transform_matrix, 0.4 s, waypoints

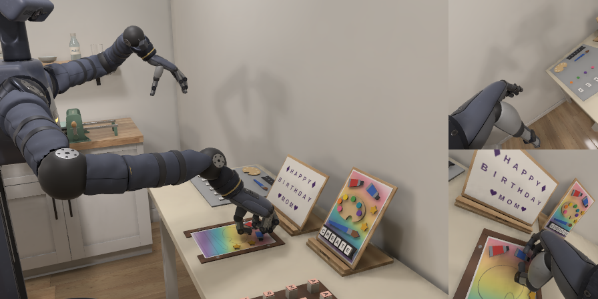R 581 -463 6, 0 0 -100, 96 -29 0, 11, tips 17 29 107, 18 64 108, 7 45 63, -10 43 56, -22 42 51. L 498 168 280, 0 0 -100, -100 0 0, 96, tips 15 12 123, 21 -106 124, 4 -106 125, -13 -107 122, -28 -104 102. Camera 254 -1282 495, 28 91 -29, 95 -30 -4
right matrix: 0.286 0.958 -0.002 0.581 0.958 -0.286 -0.002 -0.463 -0.003 -0.001 -1.000 0.006; gripper: 0.011; thumb: 0.017 0.029 0.107; index: 0.018 0.064 0.108; middle: 0.007 0.045 0.063; ring: -0.010 0.043 0.056; little: -0.022 0.042 0.051
left matrix: 0.000 -1.000 -0.001 0.498 -1.000 0.000 0.000 0.168 0.000 0.001 -1.000 0.280; gripper: 0.096; thumb: 0.015 0.012 0.123; index: 0.021 -0.106 0.124; middle: 0.004 -0.106 0.125; ring: -0.013 -0.107 0.122; little: -0.028 -0.104 0.102

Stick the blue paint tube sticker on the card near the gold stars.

right matrix: 0.283 0.959 -0.001 0.572 0.959 -0.283 -0.008 -0.463 -0.008 0.002 -1.000 0.002; gripper: 0.013; thumb: 0.017 0.027 0.107; index: 0.017 0.066 0.108; middle: 0.006 0.044 0.073; ring: -0.010 0.040 0.065; little: -0.021 0.039 0.058
left matrix: 0.000 -1.000 -0.001 0.498 -1.000 0.000 0.000 0.167 0.000 0.001 -1.000 0.280
